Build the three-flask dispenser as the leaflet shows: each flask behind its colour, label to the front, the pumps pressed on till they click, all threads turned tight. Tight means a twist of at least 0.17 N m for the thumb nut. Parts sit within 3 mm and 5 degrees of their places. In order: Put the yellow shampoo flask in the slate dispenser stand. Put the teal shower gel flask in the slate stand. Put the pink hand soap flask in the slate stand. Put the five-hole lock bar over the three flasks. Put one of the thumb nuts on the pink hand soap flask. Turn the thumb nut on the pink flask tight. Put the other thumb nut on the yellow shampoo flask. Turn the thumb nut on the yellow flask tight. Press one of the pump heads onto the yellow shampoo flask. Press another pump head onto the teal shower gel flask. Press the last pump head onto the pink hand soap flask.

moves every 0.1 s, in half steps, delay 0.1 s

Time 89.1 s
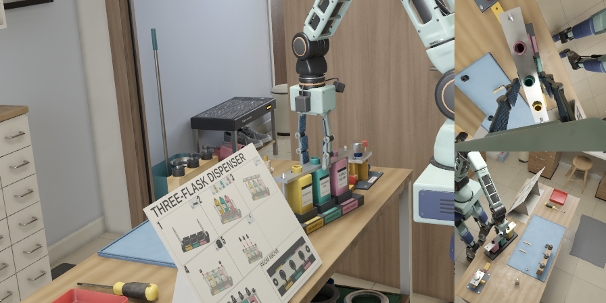C515 R548629697499600499573500432056e585497648

R500496500
R500486500
R498474504500494500500
R493462509500484500500
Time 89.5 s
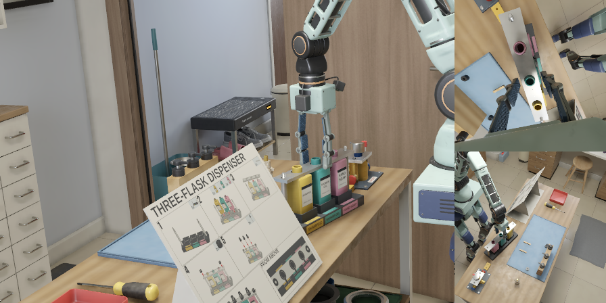C515 R549628697500600499573500432056e586496648

R483466519500466500500
R469478534500442500500
R461492544499426498500
R457498549499416498500
